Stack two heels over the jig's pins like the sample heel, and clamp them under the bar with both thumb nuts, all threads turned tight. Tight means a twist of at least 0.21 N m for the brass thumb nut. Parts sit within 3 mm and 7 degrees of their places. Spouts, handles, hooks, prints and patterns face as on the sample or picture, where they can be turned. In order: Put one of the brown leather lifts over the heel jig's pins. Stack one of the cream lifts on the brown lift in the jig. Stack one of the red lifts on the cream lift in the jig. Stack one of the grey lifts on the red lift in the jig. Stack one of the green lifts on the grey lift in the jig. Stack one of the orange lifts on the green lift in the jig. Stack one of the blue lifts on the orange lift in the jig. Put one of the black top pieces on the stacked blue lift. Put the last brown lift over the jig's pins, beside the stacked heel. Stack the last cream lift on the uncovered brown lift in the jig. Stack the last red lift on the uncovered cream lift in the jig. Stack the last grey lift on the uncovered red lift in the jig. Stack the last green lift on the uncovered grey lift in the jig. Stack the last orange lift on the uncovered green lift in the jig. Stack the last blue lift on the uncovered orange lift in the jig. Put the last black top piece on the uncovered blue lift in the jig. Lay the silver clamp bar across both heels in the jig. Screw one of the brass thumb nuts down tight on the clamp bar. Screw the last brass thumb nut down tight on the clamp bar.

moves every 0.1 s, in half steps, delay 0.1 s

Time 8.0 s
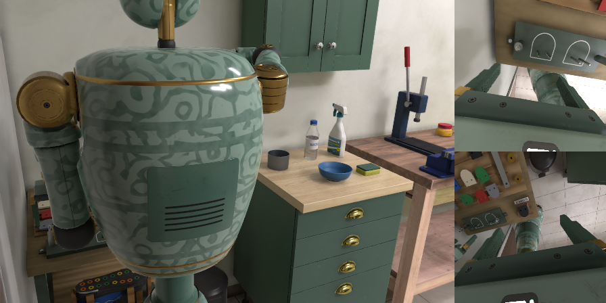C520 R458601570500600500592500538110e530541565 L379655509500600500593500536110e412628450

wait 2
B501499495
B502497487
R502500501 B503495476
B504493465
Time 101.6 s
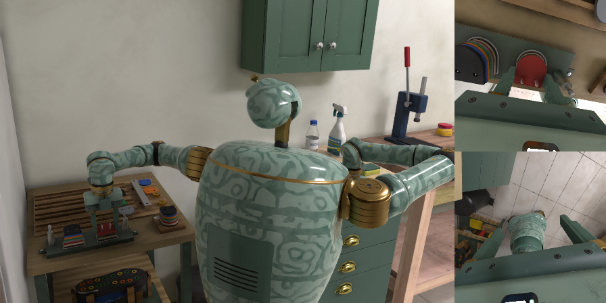C520 R605667558500600500587500451110e656603507 L405675530500600500591500541055e438630593

hold
hold
L502502499500500500510
L502502499500500500509
hold
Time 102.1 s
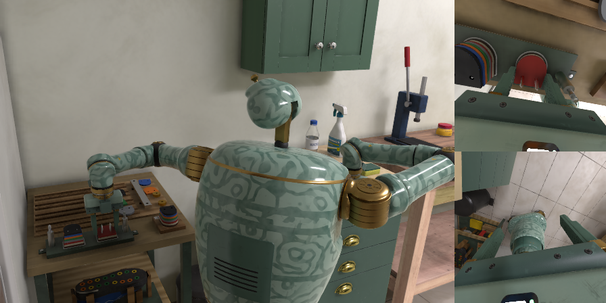C520 R605667558500600500587500451110e656603507 L405676530500600500591500541055e438631593

hold
L499484498
L499456498
L501430507
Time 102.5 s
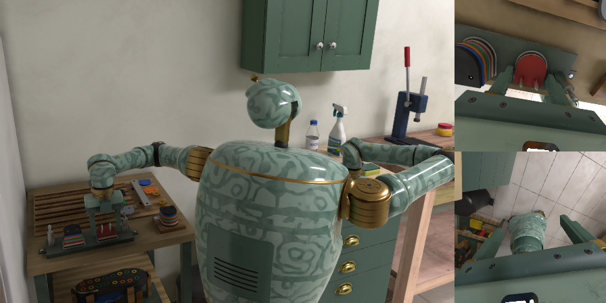C520 R605667558500600500587500451110e656603507 L405675530500600500591500541064e438631593

L501416520
L507434544500498500503
L509476574
L512510596502498499500
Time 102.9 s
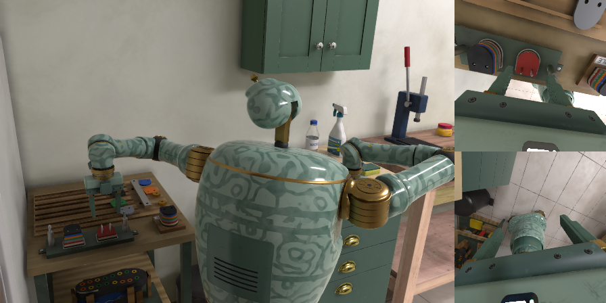C520 R605667558500600500587500451110e656603507 L405661533500600500591500542065e440626595

L514524602502496499500e593510543
L516528600500496500503
L515532599
L514530592503498500500
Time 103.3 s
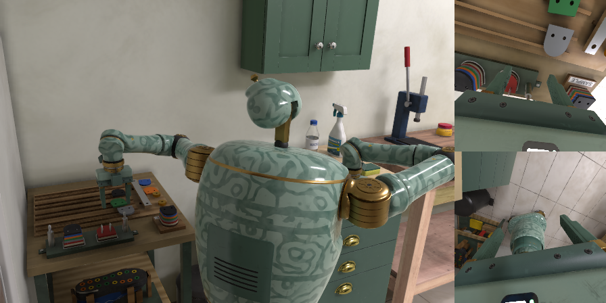C520 R605667558500600500587500451110e656603507 L408663553500600499590500544070e459627604

L510524579503498500500
L506514553
L503506524
hold
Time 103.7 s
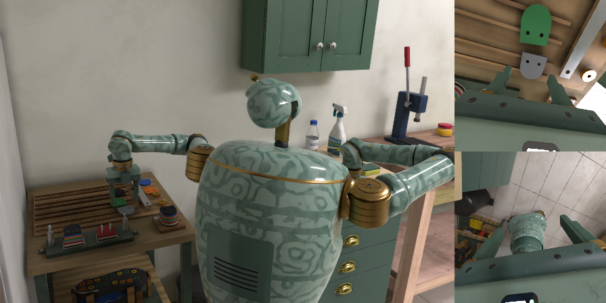C520 R605667558500600500587500451110e656603507 L411669572500600500589500545070e472627607

hold
hold
L500520500500498500497
L499540498
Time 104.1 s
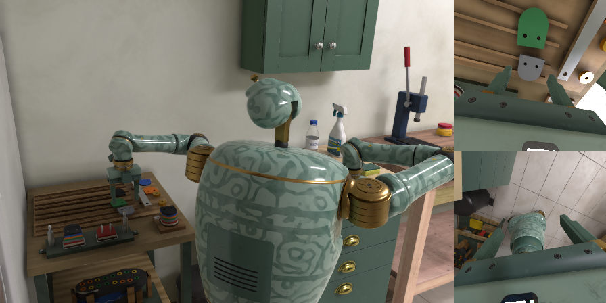C520 R605667558500600500587500451110e656603507 L411670573500600500589500545067e473627607

L499546498
L499538498
L500522500
hold
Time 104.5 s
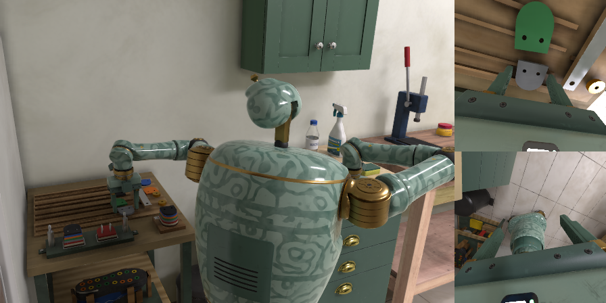C520 R605667558500600500587500451110e656603507 L411679573500600500589500546067e474631607

hold
L502500499500500500482
hold
hold
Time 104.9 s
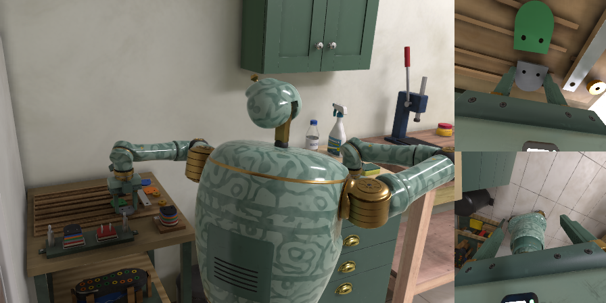C520 R605667558500600500587500451110e656603507 L411679573500600500589500546053e474632606

L499500498
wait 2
L499478498500498500500
L499454496500490500500
L498442483500466500500
L496444471500440500500
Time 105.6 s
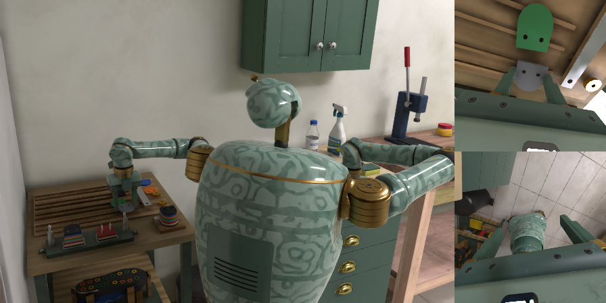C520 R605667558500600500587500451110e656603507 L411674572500600500588500548053e473629607

L495458467500426500500
L494472466500422500500e475470498
L495480464498422501500
L495484464500422500500
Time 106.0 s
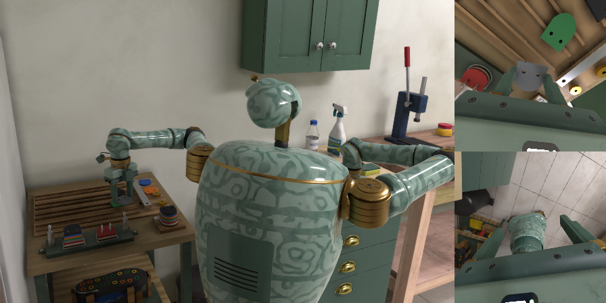C520 R605667558500600500587500451110e656603507 L410665566500600500554500584053e468620607

L497486466500422500500
L494486466500422500500
L494486466498422501500
L495488464498422501500
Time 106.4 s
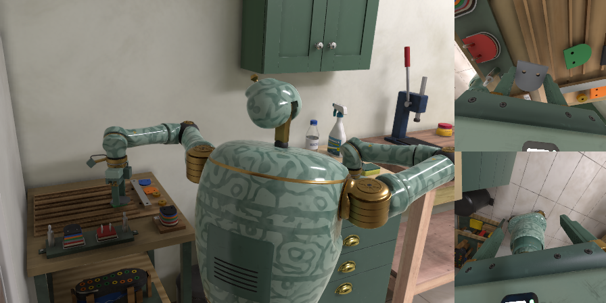C520 R605667558500600500587500451110e656603507 L409663560500600500507500600053e463614606

L497488466500422500500e474484491
L495488464501422502500
L495490464498424501500
L494490466498424501500
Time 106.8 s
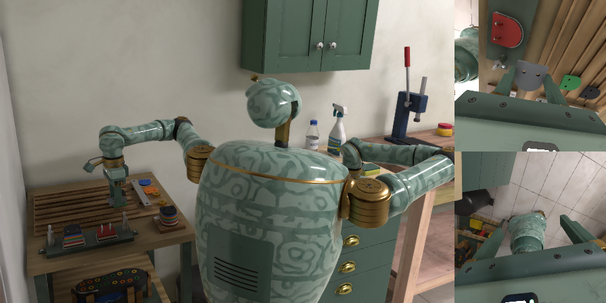C520 R605667558500600500587500451110e656603507 L408660552500600500445500584053e457610604

L495490464500422500500
L495492464501422502500
L495494464500422500500
L495496464498422501500
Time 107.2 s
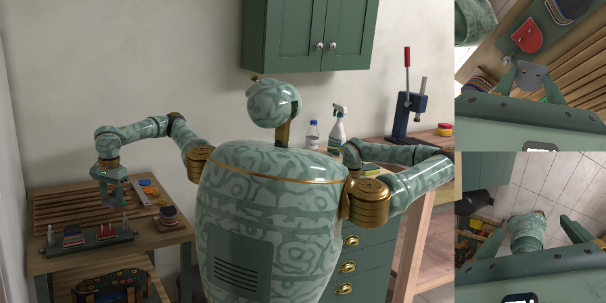C520 R605667558500600500587500451110e656603507 L407658544500600500409500541053e451605601

L494498463498422501500e470494484
L496504461498424501500e467498481
L496514461500432500500e464498481
L494526463500444500500e466500482
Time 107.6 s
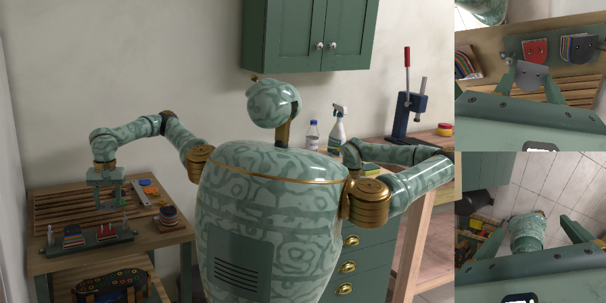C520 R605667558500600500587500451110e656603507 L406658537500600500401500485053e445603597

L495534470498466501500e471508485
L499536480498486501500e481510490
L499524490e490508495
Le496502498
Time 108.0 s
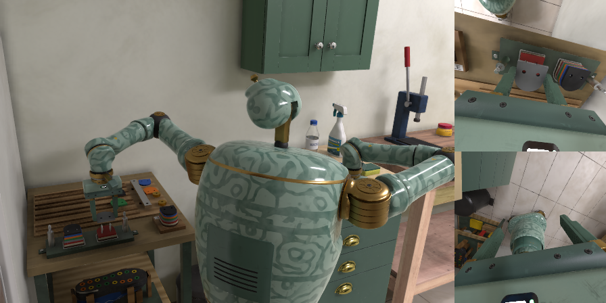C520 R605667558500600500587500451110e656603507 L405664531500600500409500459053e439604594

hold
hold
L500508500
L500516500
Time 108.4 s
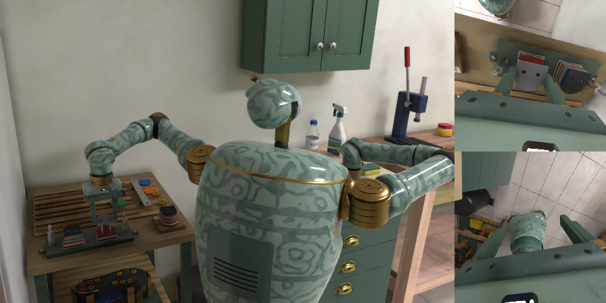C520 R605667558500600500587500451110e656603507 L405666530500600499409500458053e438604594

L500522500
L499526498
L499532498
L500534500
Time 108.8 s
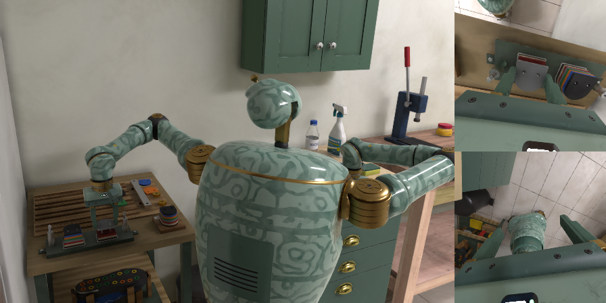C520 R605667558500600500587500451110e656603507 L405670530500600499409500458053e438605594

L500524500
hold
hold
L499502498500500500510
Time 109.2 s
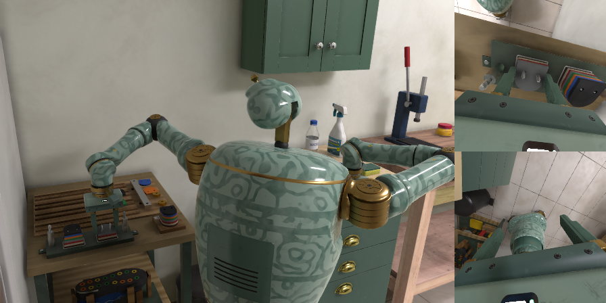C520 R605667558500600500587500451110e656603507 L405675530500600500409500458053e437606593

L499502498500500500509
L500500500
hold
L502494499
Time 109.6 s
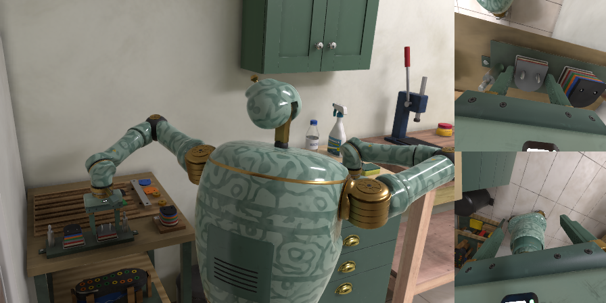C520 R605667558500600500587500451110e656603507 L405675530500600500409500458062e437606593

L499470498
L498442501
L497422518
L497422540500498500503e537480521
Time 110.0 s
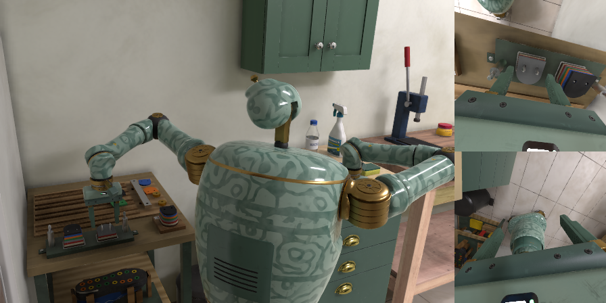C520 R605667558500600500587500451110e656603507 L405667531500600500409500458062e438605594

L495456568500496500500e555482529
L492494592500494500500e570484532
L491518606502494499500e570494532
L491522606501492502500e569496527
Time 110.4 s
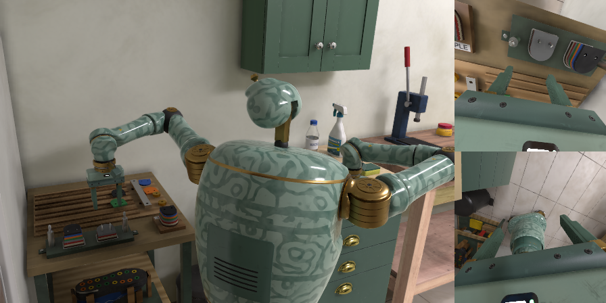C520 R605667558500600500587500451110e656603507 L403660546500600499411500455065e449601599

L492524603501494502500
L492524603501494502503
L490524604503494500500
L492524603503494500500
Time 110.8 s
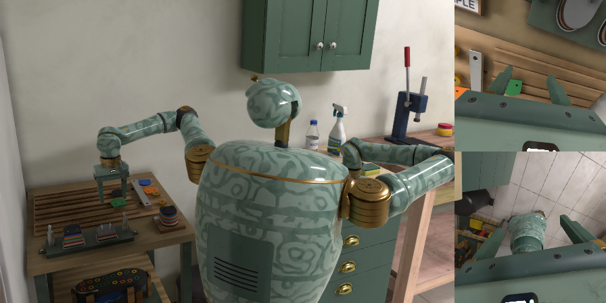C520 R605667558500600500587500451110e656603507 L402665568500600499413500451068e462600604

L494520590501494502500
L494516572501496502500
L496510541
hold
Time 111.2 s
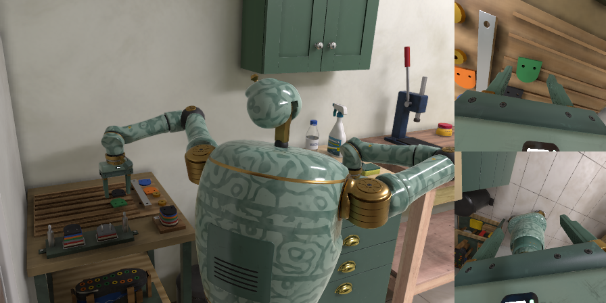C520 R605667558500600500587500451110e656603507 L401669586500600500415500448068e468600606

L500498500
hold
L500502500500500500497
L500520497
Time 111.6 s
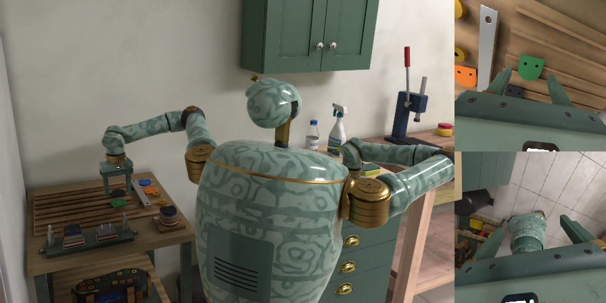C520 R605667558500600500587500451110e656603507 L401669587500600500415500448067e469600606

L499538496500498500500
L499542496
L499536498
L500522497
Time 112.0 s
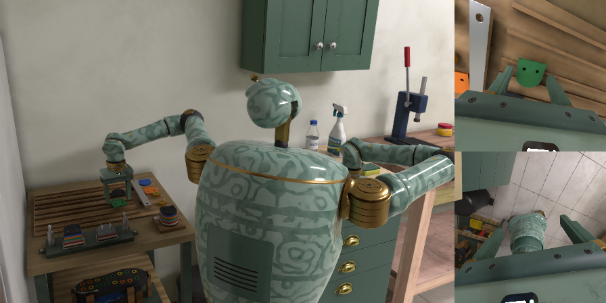C520 R605667558500600500587500451110e656603507 L401677586500600500415500447065e468603606

hold
hold
L500500500500500500482
hold
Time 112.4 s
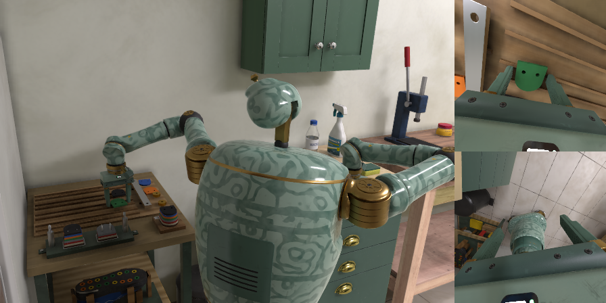C520 R605667558500600500587500451110e656603507 L401679586500600500415500447063e467605606

hold
hold
L499500498500500500495
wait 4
L499478498
L499456493
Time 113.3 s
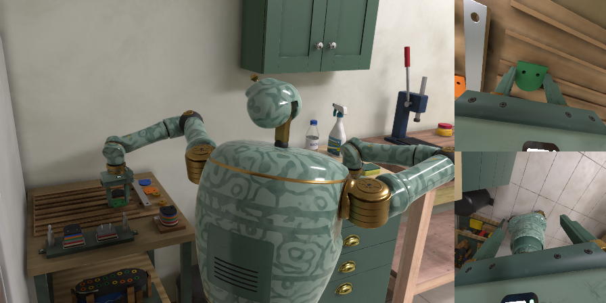C520 R605667558500600500587500451110e656603507 L401679586500600500415500447053e467605606

L502440472500502500500
L506436447500504500500
L507448422500506500500e483488493
L506464407499506498500
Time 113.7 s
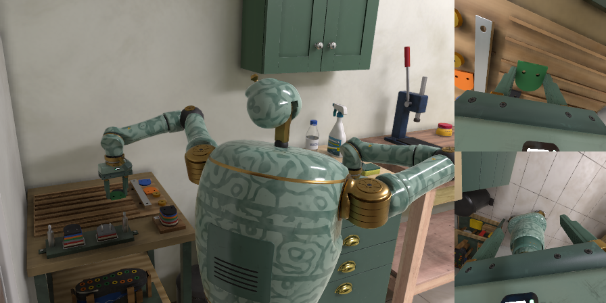C520 R605667558500600500587500451110e656603507 L401668581499600500414500448053e468599605

L505472400499506498500
L508474400499508498500
L508476400499508498500
L507478398499506498500
